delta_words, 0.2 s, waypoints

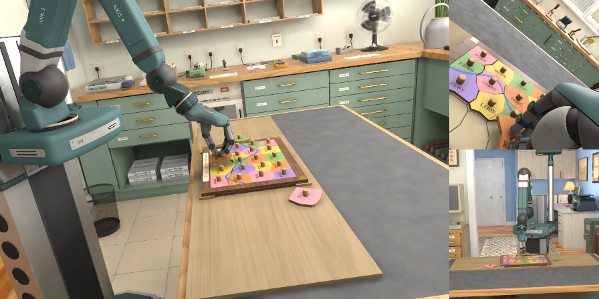R -55 316 872, 0 100 3, 99 0 -16, 4, tips 15 38 125, 24 57 126, 6 57 126. Camera 377, -4 34 94, 99 12 0

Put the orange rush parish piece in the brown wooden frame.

R down 10 away 4 tipaway 0 close 4t500506498i500498500m500497499
